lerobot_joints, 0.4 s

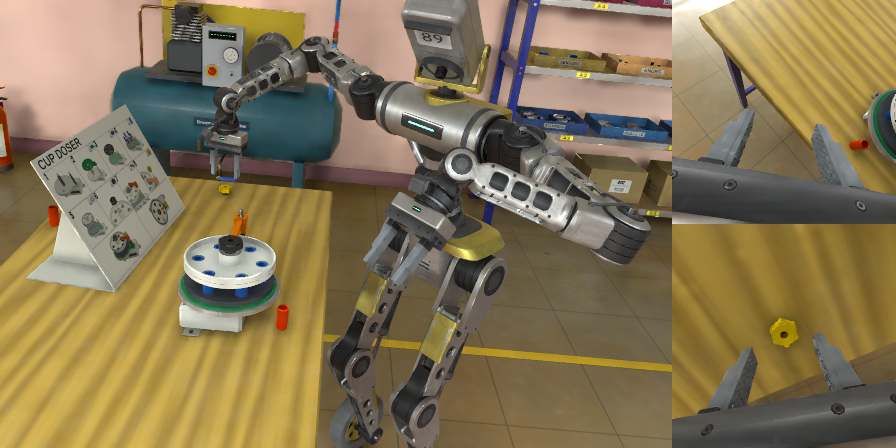R joints 60 109 -85 100 -85 65 -41, 238 -574 70, 0 0 -100, 52 -85 0, 59. L joints 68 68 -57 127 -121 78 51, 479 260 241, 67 -6 -74, -8 -100 0, 60. Torso joints 424. Base. Camera 1194 853 761, -63 -64 -44, -74 67 9
{"right_j1.pos": 59.9, "right_j2.pos": 109.1, "right_j3.pos": -85.1, "right_j4.pos": 100.4, "right_j5.pos": -84.6, "right_j6.pos": 65.2, "right_j7.pos": -41.0, "right_grip.pos": 54, "left_j1.pos": 68.2, "left_j2.pos": 68.4, "left_j3.pos": -56.6, "left_j4.pos": 127.1, "left_j5.pos": -121.0, "left_j6.pos": 78.0, "left_j7.pos": 50.7, "left_grip.pos": 55, "t1.pos": 423.5, "forward.pos": 0.0, "left.pos": 0.0, "turn_left.pos": 0.0}

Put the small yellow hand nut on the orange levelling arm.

{"right_j1.pos": 57.1, "right_j2.pos": 105.1, "right_j3.pos": -90.1, "right_j4.pos": 97.4, "right_j5.pos": -85.3, "right_j6.pos": 57.4, "right_j7.pos": -40.7, "right_grip.pos": 46, "left_j1.pos": 68.2, "left_j2.pos": 68.5, "left_j3.pos": -56.5, "left_j4.pos": 127.1, "left_j5.pos": -121.0, "left_j6.pos": 78.0, "left_j7.pos": 50.7, "left_grip.pos": 55, "t1.pos": 423.5, "forward.pos": -0.2, "left.pos": 0.0, "turn_left.pos": 0.0}
